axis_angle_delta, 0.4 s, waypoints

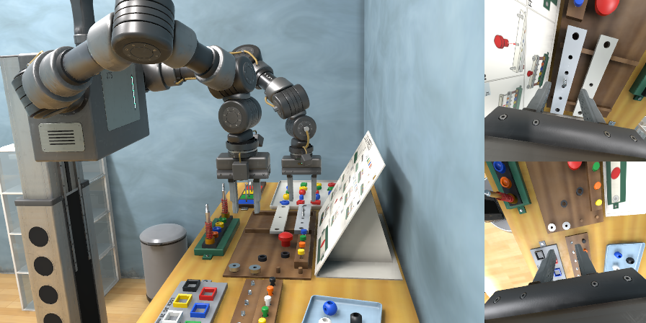R 510 -245 171, 0 4 -100, 100 0 0, 37. L 616 96 84, 0 1 -100, -100 1 0, 54. Base. Camera 687 -1191 502, -18 96 -23, 98 17 -6

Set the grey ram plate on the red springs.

right position: 1.3 -0.6 0.0; rotation: -0.99 -0.12 0.01 2.3
left position: 0.1 0.0 0.0; rotation: -0.21 -0.96 0.17 0.2
base: 0.0 0.0 0.0
